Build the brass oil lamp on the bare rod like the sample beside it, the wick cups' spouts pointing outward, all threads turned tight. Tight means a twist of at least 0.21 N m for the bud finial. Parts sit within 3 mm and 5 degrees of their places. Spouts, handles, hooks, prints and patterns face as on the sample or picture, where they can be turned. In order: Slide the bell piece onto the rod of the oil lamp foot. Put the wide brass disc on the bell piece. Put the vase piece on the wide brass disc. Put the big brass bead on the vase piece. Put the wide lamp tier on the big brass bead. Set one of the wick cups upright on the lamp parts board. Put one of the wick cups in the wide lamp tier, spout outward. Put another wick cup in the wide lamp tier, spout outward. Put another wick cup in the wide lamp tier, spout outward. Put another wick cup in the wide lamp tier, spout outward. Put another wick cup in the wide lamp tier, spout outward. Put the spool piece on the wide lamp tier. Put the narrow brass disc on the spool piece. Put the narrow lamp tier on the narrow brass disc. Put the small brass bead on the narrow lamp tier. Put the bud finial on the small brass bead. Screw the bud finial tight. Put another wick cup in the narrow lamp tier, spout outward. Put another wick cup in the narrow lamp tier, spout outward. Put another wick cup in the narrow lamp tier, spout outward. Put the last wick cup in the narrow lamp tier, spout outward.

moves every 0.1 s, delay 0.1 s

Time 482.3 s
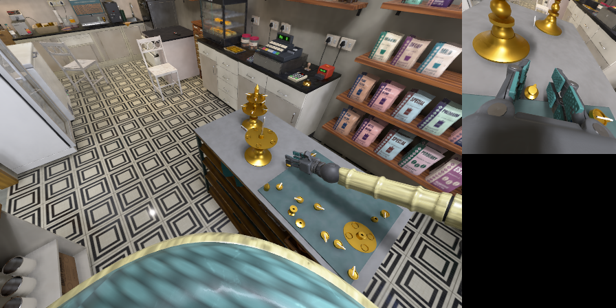C548 R580683403455545577586500551044e664602268

R500499501501500501500
hold
R500501500500500500500
R500500500
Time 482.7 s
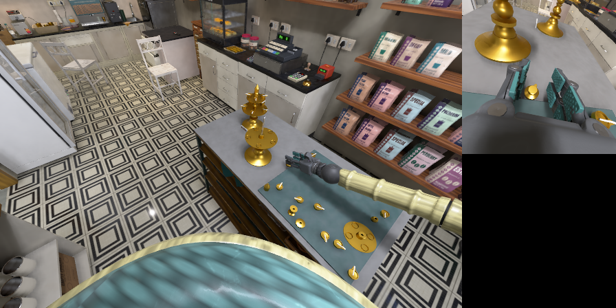C548 R579683404454544577586500551044e664604267

R500500500
R499504500500501500500
R498509499500503500500
R497511499500503500500
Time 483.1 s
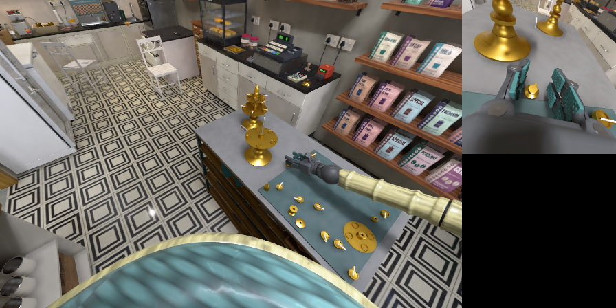C548 R579685403456544578587500549044e663606267

R498510500
R499509500
R499508500500500500460
R499505500500500500460
